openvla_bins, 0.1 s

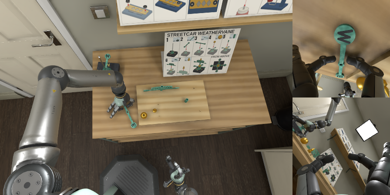R 138 333 954, -29 -87 -39, 44 24 -87, 32, tips 0 -26 129, 23 102 129, 0 24 131, -23 103 129. L -132 67 1123, 7 56 83, 90 -39 19, 24, tips 0 22 129, 23 -102 129, 0 -20 131, -23 -101 130. Base. Camera 1960, -1 -29 -96

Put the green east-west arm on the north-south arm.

128 128 128 128 128 128 65 128 128 128 128 128 128 128 128 128 128 128 128 128 129 129 129 128 126 48 128 128 128 128 128 128 128 128 128 128 128 128 128 128 128
